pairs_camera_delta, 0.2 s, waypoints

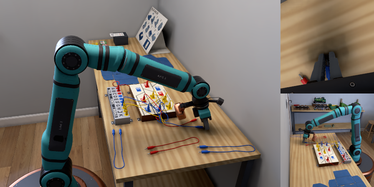R 317 156 1293, 29 82 50, 4 51 -86, 10. Camera 1604, 1 -86 -51

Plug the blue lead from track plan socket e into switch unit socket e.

position x=-5 y=-10 z=-6 rotation rx=+0.0 ry=+0.5 rz=-0.8
